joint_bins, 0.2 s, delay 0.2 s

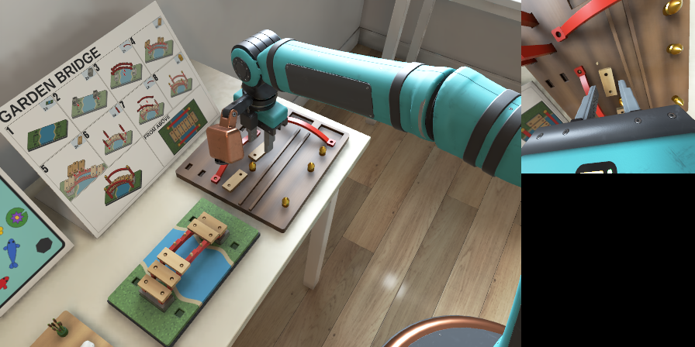R joints 27 10 99 0 70 -96, 669 -311 54, 0 -1 -100, -93 37 -1, 37. Camera 427 311 786, 22 -58 -79, -94 -35 -1

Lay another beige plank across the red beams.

128 129 130 128 125 128 86
